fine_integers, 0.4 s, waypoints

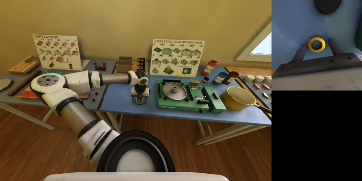R 615 -28 16, 0 -1 -100, -10 -99 1, 76. Base. Head 0 50. Camera 247 0 567, 64 0 -77, 0 -100 0
61458,-2770,1580,31294,-1580,76,7593,0,0,0,13,8720

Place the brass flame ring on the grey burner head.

61465,-2759,1616,31302,-1586,93,3803,0,0,0,8,8718
